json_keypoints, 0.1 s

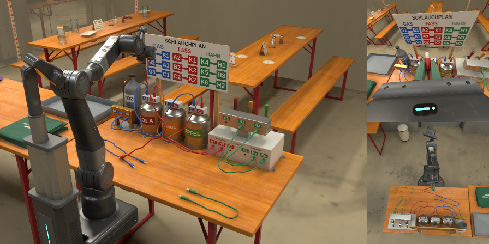R 533 45 556, 85 19 -49, 22 -98 -1, 15. Base. Camera -946 -1060 1099, 76 48 -43, 53 -85 -1
{"arm": {"points": [431.1, 21.8, 614.6, 529.7, 61.7, 556.4, 537.2, 28.0, 556.2]}, "base": [0.0, 0.0, 0.000]}

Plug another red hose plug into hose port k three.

{"arm": {"points": [442.2, -25.7, 569.9, 538.8, 0.7, 503.1, 542.1, -19.0, 503.1]}, "base": [-0.1, 0.0, 0.000]}
